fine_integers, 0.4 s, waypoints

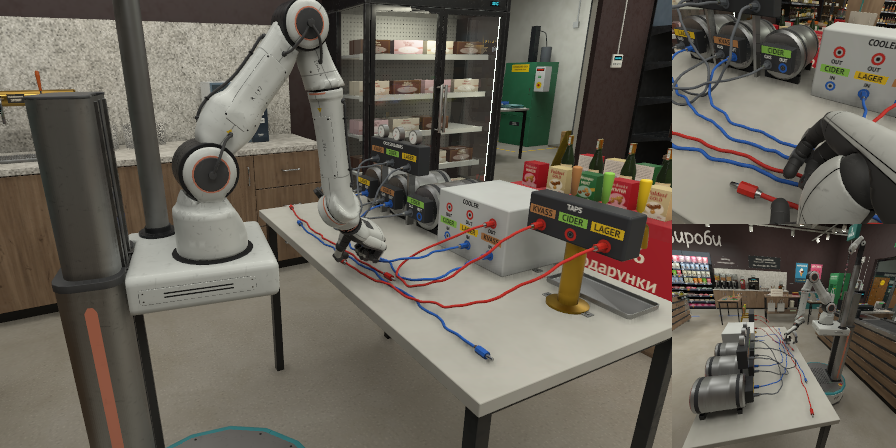R 458 224 839, -12 47 -87, 97 25 0, 15, tips 24 41 155, 24 92 157, 9 62 105, -14 57 94, -30 55 84. Base. Camera 44 -959 1362, 28 91 -32, 95 -30 -1
45818,22445,83860,-16546,-21443,-4335,1526,2375,4067,15477,2443,9246,15667,926,6201,10486,-1369,5735,9388,-3024,5549,8414,0,0,0

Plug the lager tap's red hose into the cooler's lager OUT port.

44926,26099,81695,-16547,-21448,-4339,1466,2380,4072,15476,2417,9152,15670,920,6212,10417,-1388,5736,9359,-3035,5552,8339,3,-21,2
